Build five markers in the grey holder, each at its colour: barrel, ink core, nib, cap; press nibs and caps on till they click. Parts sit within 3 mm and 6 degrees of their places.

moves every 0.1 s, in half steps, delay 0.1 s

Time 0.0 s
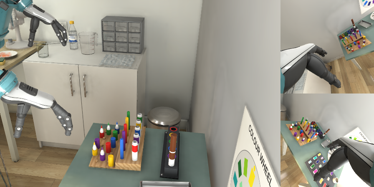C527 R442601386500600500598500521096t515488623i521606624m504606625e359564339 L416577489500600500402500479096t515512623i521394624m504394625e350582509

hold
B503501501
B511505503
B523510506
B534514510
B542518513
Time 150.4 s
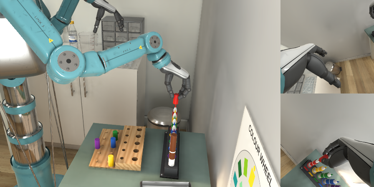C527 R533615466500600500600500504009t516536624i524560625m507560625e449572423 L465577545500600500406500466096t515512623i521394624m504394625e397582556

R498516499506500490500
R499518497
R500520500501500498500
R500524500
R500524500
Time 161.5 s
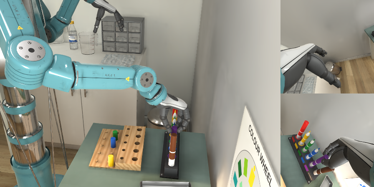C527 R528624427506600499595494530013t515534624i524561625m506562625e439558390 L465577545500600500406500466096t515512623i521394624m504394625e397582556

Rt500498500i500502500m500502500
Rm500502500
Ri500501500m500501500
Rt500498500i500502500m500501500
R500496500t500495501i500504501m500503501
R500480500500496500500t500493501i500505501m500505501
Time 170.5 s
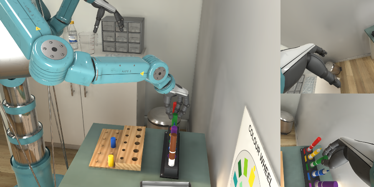C527 R530624447501600502585498553013t515532624i525558625m506562625e448560400 L465577545500600500406500466096t515512623i521394624m504394625e397582556

Rt500497500i500504500m500504500
hold
Rt500500499
Rt501500500i499504500m500499500
R500496500500498500500t500498500i499505500m500501500
R499478502500496500500t500494501i499506500m500504500
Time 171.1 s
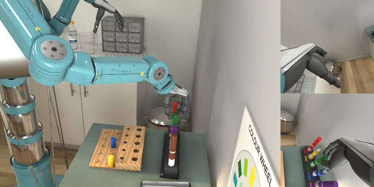C527 R530624446501600502585498553019t515530623i525563625m506565625e448560400 L465577545500600500406500466096t515512623i521394624m504394625e397582556

R493460500500494500500
R474458500500490500500i500503500
R451470500500486500500
R429500500500480500500
R415528501499474502500
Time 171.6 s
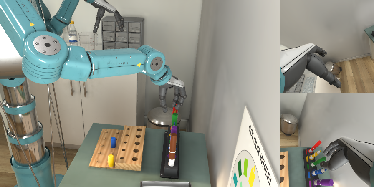C527 R525616447501600502580498559030t515525624i524569625m506569625e445556393 L465577545500600500406500466096t515512623i521394624m504394625e397582556

R409546502499472502500
R412554501499472502500
R415560501499472502500
R416560502500472500500
R416562502500472500500
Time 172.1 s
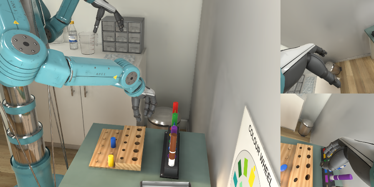C527 R502627447500600501563499578030t515524624i524569625m506569625e436554385 L465577545500600500406500466096t515512623i521394624m504394625e397582556

R416560502499472502500
R423556501499478502500
R435548502500482500500
R454534502500488500500
R471522501499494502500
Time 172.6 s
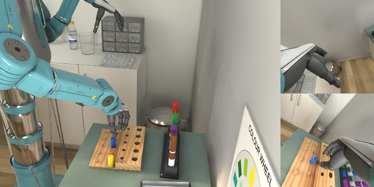C527 R481643447500600500544499590030t515524624i524569625m506569625e430555383 L465577545500600500406500466096t515512623i521394624m504394625e397582556

R486512500
R496504500
R500500500500500500500
hold
R500502500
R500512500
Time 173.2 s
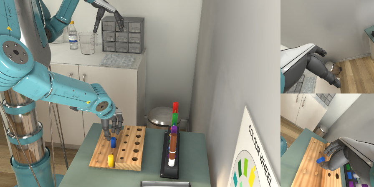C527 R477646448500600500541500591030t515524624i524569625m506569625e429556383 L465577545500600500406500466096t515512623i521394624m504394625e397582556

R500526500
R502528501
R503522499
R500512500
hold
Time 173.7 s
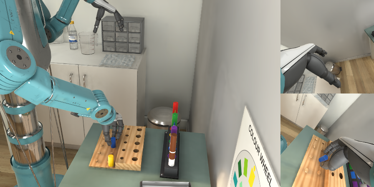C527 R477651448500600500542500591030t515524624i524569625m506569625e429559385 L465577545500600500406500466096t515512623i521394624m504394625e397582556

hold
Rt500504500i500498500m500498500
Rt500510500i500492500m500492500
Rt500512500i500488500m500489500
Rt500502500i500498500m500499500
Rt501508498i499497499m500497499
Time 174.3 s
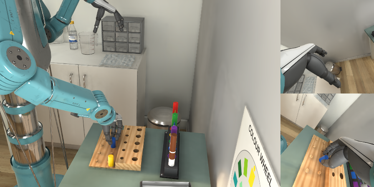C527 R477651448500600500542500591014t515533625i524561626m507562626e428560385 L465577545500600500406500466096t515512623i521394624m504394625e397582556

Rt502515495i499495498m499494497
R501498498t502522492i499490497m499489496
R503480499500504500500t502518493
R508460498500508500500t501511496i499494498m500493497
R530442493500514500500
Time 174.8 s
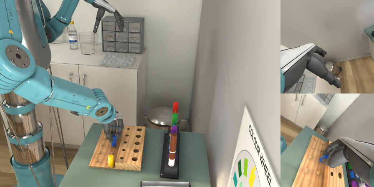C527 R477648447500600500543500590009t516537623i524560625m506562625e428559384 L465577545500600500406500466096t515512623i521394624m504394625e397582556

R554432489500522500500
R572434486500528500500t500511496
R581442485500532500500
R583446484500532500500
R584450482500532500500
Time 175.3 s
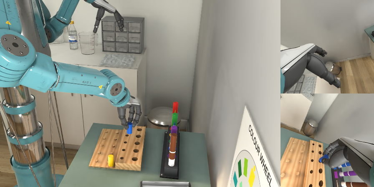C527 R496630444500600500565500576010t515536623i524560625m506562625e432553382 L465577545500600500406500466096t515512623i521394624m504394625e397582556

R585452481500532500500
R587452482501532498500
R586452483501532498500
R583454484498530499500
R576460484498524499500
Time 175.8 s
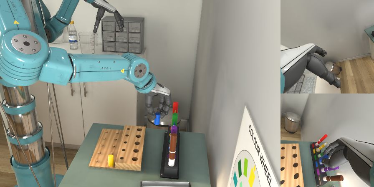C527 R517619439500600501583500556010t515536623i524560625m506562625e438554386 L465577545500600500406500466096t515512623i521394624m504394625e397582556

R565470487500516500500
R543492492500510500500
R521510497
R506512499
hold
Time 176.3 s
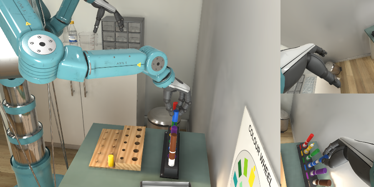C527 R529615436499600500589500546010t515536623i524560625m506562625e445556392 L465577545500600500406500466096t515512623i521394624m504394625e397582556

hold
R498508499504500493500
R495514497507500488500
R495518497504500490500
R498518499
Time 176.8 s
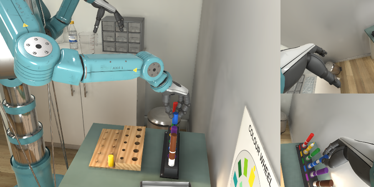C527 R529618436505600503589494546010t515536623i524560625m506562625e443557392 L465577545500600500406500466096t515512623i521394624m504394625e397582556

R500522500
R500526500
R500524500
R500522500
R498522499
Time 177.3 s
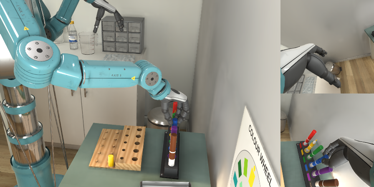C527 R529623436506600503589494546010t515536623i524560625m506562625e442559393 L465577545500600500406500466096t515512623i521394624m504394625e397582556

R497522501
R494530498t500513496i499494498m500492497
R494534498501500503500t500515495i498493498
R492534497t502518494m500491497
R492532497
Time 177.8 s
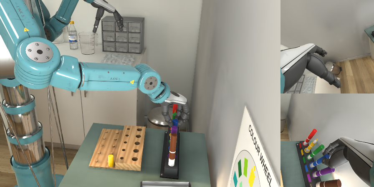C527 R529625437508600504589491546009t515536623i523559624m506561624e442560394 L464576545500600500406500466096t515512623i521394624m504394625e397582556

hold
hold
hold
R495514497t501509498i500496499m500495499
R497500498t500499500i500499500m500499500
R499498497i500501500m500501500
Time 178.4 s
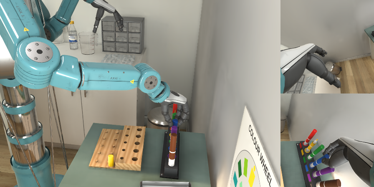C527 R529625436507600504589492546010t515536624i524560625m506562625e442560394 L464577545500600500406500466096t515512623i521394624m504394625e397582556

Rt500499500i499502500m500502500
Rt500499500i500503500m500502500
Rt500498500i500503500m500502500
Rm500502500
Ri500502500
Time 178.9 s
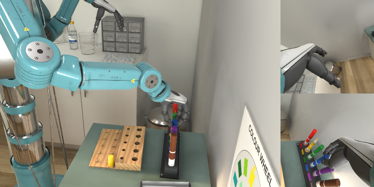C527 R529625436506600504589493546016t515533624i524564625m506565625e442560394 L465577545500600500406500466096t515512623i521394624m504394625e397582556

Rt500497500i500501500
Rt500496500i500501500
R500496500t500494500i500503500m500501500
R498476499t500494500i500504500m500503500
R494456498500498500500
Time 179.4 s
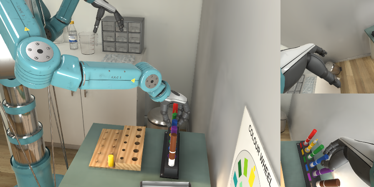C527 R529623436506600504589493546025t515527624i524567625m506567625e442559393 L465577545500600500406500466096t515512623i521394624m504394625e397582556

R477446495499494502500t500497501
R457452489499494502500
R435484483499492502500
R418520479498490503500
R412544478498490503500
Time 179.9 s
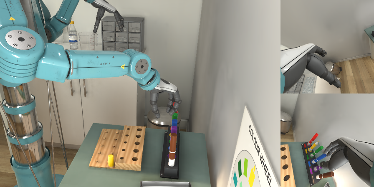C527 R515616433504600502586495552029t515524625i524569625m506569625e435550381 L465577545500600500406500466096t515512623i521394624m504394625e397582556

R414556479498488503500
R417564481498488503500
R417568481498488503500
R418568479498490503500
R421566479499490502500
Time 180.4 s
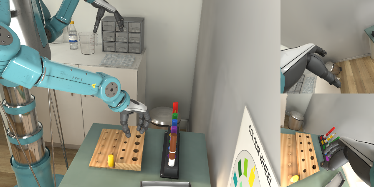C527 R493633427502600501580498560029t515524625i524569625m506569625e425546375 L465577545500600500406500466096t515512623i521394624m504394625e397582556

R426562482499492502500
R437554484499492502500
R454538490
R471524494499498502500
R486512496
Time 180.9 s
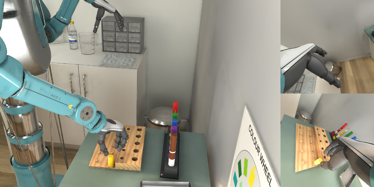C527 R478644424501600500576499565029t515524625i524569625m506569625e419548375 L465577545500600500406500466096t515512623i521394624m504394625e397582556

hold
hold
hold
R500512500
R498524499
R498526499
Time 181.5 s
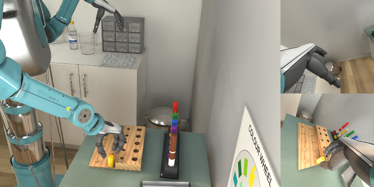C527 R477646423500600500576500565029t515524625i524569625m506569625e419549375 L465577545500600500406500466096t515512623i521394624m504394625e397582556

R500518500
R502510501
hold
hold
hold
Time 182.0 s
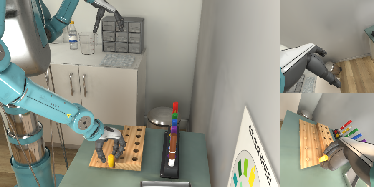C527 R477651423500600500576500565029t515524625i524569625m506569625e419551377 L465577545500600500406500466096t515512623i521394624m504394625e397582556

Rt500507500i500496501m500495501
Rt500512500i500490501m500490501
Ri500489500m500489500
Rt501506499i500497499m500497499
Rt501512496i499496498m500495497
Rt502520492i499493497m500492495
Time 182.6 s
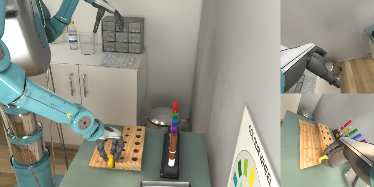C527 R477651423500600500576500565013t515533625i524561625m506562626e419551377 L465577545500600500406500466096t515512623i521394624m504394625e397582556

R500488500t502519493i499491497m499490496
R502464501t501518493i498490496m499489495
R505438503500502500500t501517494
R512414507500506500500t500514495i498492497m500491496
R524402515500508500500t500511496i499494498m500493497
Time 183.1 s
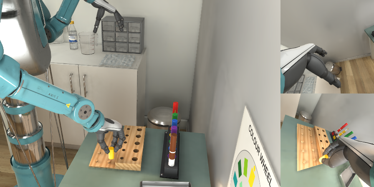C527 R478638424500600500578500563009t516536624i523560625m506561625e417545373 L465577545500600500406500466096t515512623i521394624m504394625e397582556

R539404524500508500500t500514495i499493498m500492497
R554418534500508500500t500516494m500491496
R569432541500510500500t500514495m500492497
R580448546500510500500t500512496i499494498m500493497
R586462552502510501500
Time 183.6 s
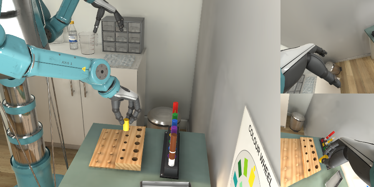C527 R492619432500600500582500557010t515536624i524560625m506561625e422541372 L465577545500600500406500466096t515512623i521394624m504394625e397582556

R589474554500510500500
R592484556500508500500
R594488557501508498500t500513496m500492497
R594488557501510498500t500515495i499493498
R589490554501508498500t500517494i499492498m500490496
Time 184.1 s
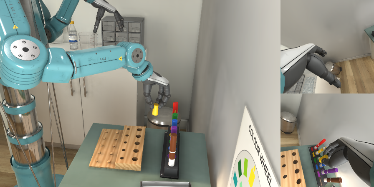C527 R518613448499600500587501549010t515536624i524560625m506561625e440560392 L465577545500600500406500466096t515512623i521394624m504394625e397582556

R581494548499506497500t501518493i498492497
R561502538m499489495
R534514521i498492497
R514516509t500514495i499493498m499491496
R503510502500502500500t500511496i499494498m500492497
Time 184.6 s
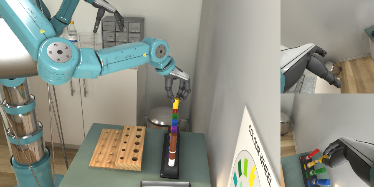C527 R532615456500600500589500546009t515537624i524560625m506561625e450563406 L465577545500600500406500466096t515512623i521394624m504394625e397582556

hold
hold
R498504499503500495500i499495498
R497506498507500493500
R494506498508500491500
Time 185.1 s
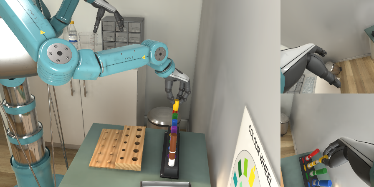C527 R532616456502600501589498546010t515536624i524560625m506561625e449564406 L465577545500600500406500466096t515512623i521394624m504394625e397582556

R494508498506500490500
R497512498
R500518500
R499524502
R500524500
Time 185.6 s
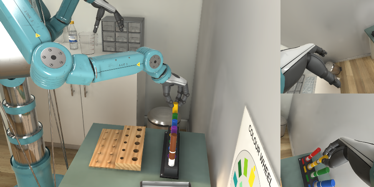C527 R531619456507600505589492545010t515536624i524560625m506561625e446565404 L465577545500600500406500466096t515512623i521394624m504394625e397582556

R500524500
R500522500
R499522502
R498522499
R496528500t500514495i499494498m500492496
